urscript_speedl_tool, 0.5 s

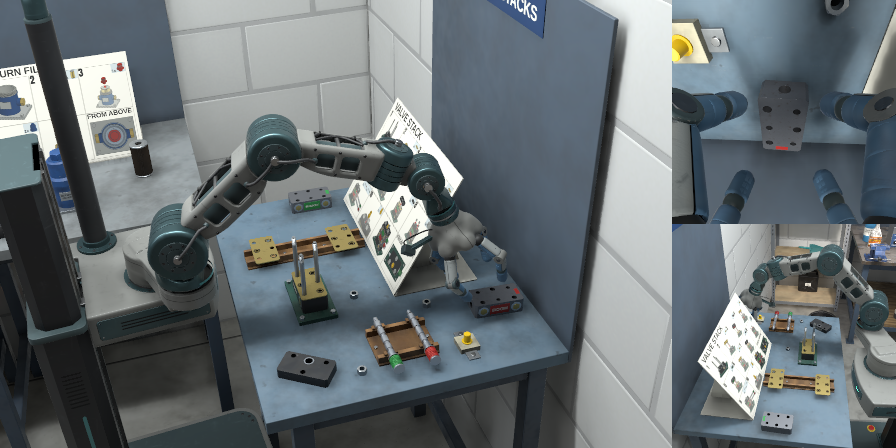R 231 991 1319, 41 91 2, 48 -24 85, 92, tips 0 -56 158, 55 0 158, 0 55 158, -55 0 158. Base. Camera 1080, -3 54 84, 100 5 0

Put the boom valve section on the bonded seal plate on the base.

speedl(in_tool([0.000, 0.000, -0.001, 0.00, -0.01, -0.01]), a=5)
rq_move(103)
set_thumb([0.000, -0.005, 0.000])
set_index([0.003, 0.000, 0.000])
set_middle([0.000, 0.005, 0.000])
set_ring([-0.005, 0.000, 0.000])
set_base([0.000, 0.000, -0.002])
